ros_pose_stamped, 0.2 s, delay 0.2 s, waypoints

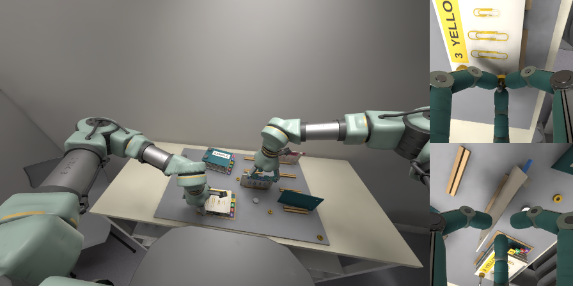R 490 -125 119, 6 0 -100, -100 0 -6, 25, tips 0 -21 132, 18 10 133, -18 10 133. L 368 109 65, 15 0 -99, -86 -50 -13, 11, tips 0 13 132, 11 -7 132, -13 -7 133. Base. Camera 109 12 621, 74 11 -67, 15 -99 0
right_pose: {position: {x: 0.4897, y: -0.1253, z: 0.1190}, orientation: {x: -0.706, y: 0.708, z: -0.021, w: 0.019}}
right_gripper: {position: 0.0248}
right_thumb: {thumb_x: 0.0000, thumb_y: -0.0207, thumb_z: 0.1321}
right_index: {index_x: 0.0177, index_y: 0.0100, index_z: 0.1326}
right_middle: {middle_x: -0.0176, middle_y: 0.0098, middle_z: 0.1328}
left_pose: {position: {x: 0.3676, y: 0.1093, z: 0.0649}, orientation: {x: -0.863, y: 0.500, z: -0.064, w: 0.037}}
left_gripper: {position: 0.0112}
left_thumb: {thumb_x: 0.0000, thumb_y: 0.0135, thumb_z: 0.1320}
left_index: {index_x: 0.0110, index_y: -0.0068, index_z: 0.1319}
left_middle: {middle_x: -0.0125, middle_y: -0.0072, middle_z: 0.1325}
base: {forward: 0.0000, left: 0.0000, turn_left: 0.000}

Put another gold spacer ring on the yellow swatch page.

right_pose: {position: {x: 0.4920, y: -0.1252, z: 0.0947}, orientation: {x: -0.706, y: 0.708, z: -0.020, w: 0.019}}
right_gripper: {position: 0.0157}
right_thumb: {thumb_x: 0.0000, thumb_y: -0.0157, thumb_z: 0.1331}
right_index: {index_x: 0.0137, index_y: 0.0080, index_z: 0.1326}
right_middle: {middle_x: -0.0126, middle_y: 0.0078, middle_z: 0.1328}
left_pose: {position: {x: 0.3676, y: 0.1101, z: 0.0497}, orientation: {x: -0.862, y: 0.501, z: -0.060, w: 0.039}}
left_gripper: {position: 0.0000}
left_thumb: {thumb_x: 0.0000, thumb_y: -0.0043, thumb_z: 0.1180}
left_index: {index_x: -0.0111, index_y: 0.0063, index_z: 0.1099}
left_middle: {middle_x: 0.0104, middle_y: 0.0070, middle_z: 0.1086}
base: {forward: 0.0005, left: 0.0001, turn_left: 0.000}
